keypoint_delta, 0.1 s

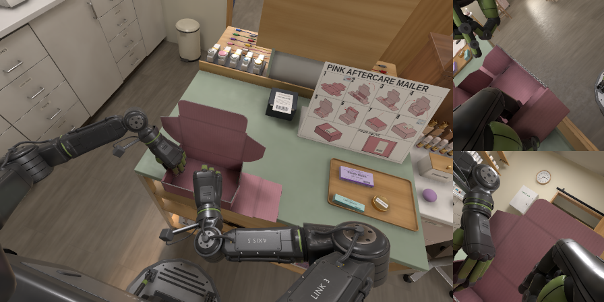R -44 599 304, -8 72 69, -8 -69 72, 0, tips 21 44 80, 18 46 124, 6 43 75, -10 40 66, -22 39 60. L -155 697 368, 1 100 0, -87 1 50, 3, tips 16 -41 124, 21 -61 125, 4 -58 124, -13 -54 120, -27 -58 109. Base. Camera 1580, 5 83 55, 100 -5 0

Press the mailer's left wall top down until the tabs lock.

R438509503510495507512494507t500500500i500502500m500500500r500500500l500500500 L499504500504499498496499502t500477489i499513495m500505498r500501500l500500500 B500500500
